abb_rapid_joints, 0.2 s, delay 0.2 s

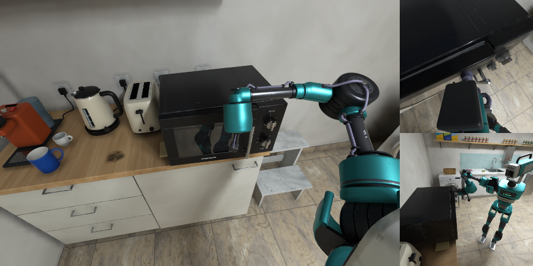R joints 154 65 -121 113 -126 110 -90, 413 -400 1105, 28 -79 -55, -88 -44 17, 40. Torso joints 435. Camera 215 81 1492, 47 -57 -67, -80 -59 -5
MoveAbsJ [154.2,65.0,-121.1,112.7,-125.7,110.4,-90.1], vmax, fine, tool0;
g_MoveTo 40.0;
Set_torso [435.4];

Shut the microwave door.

MoveAbsJ [152.8,65.8,-120.5,109.5,-127.8,108.2,-92.3], vmax, fine, tool0;
